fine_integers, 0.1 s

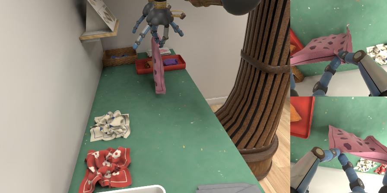R 594 -99 336, 5 13 -99, 43 89 14, 0, tips 0 -9 178, 140 0 161, 0 11 178, -140 0 161. L 592 137 339, 6 -12 -99, -44 89 -14, 0, tips 0 12 180, 146 0 157, 0 -5 172, -146 0 157. Base. Camera 707 1141 644, 0 -85 -52, -99 7 -10
59387,-9869,33592,6846,30343,2139,23,0,-880,17788,13997,-4,16051,31,1103,17798,-13966,-38,16100,59176,13670,33868,-7099,30181,-2038,0,0,1192,17994,14577,20,15738,33,-468,17164,-14592,-8,15731,0,0,0

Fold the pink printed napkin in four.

59282,-9386,33717,6831,30333,2088,0,0,-508,17617,14018,-4,16034,1,-16,17126,-13996,-39,16078,59089,14149,33886,-7105,30176,-2114,0,0,306,17513,14580,17,15734,28,797,16254,-14593,-8,15729,-575,3679,-2
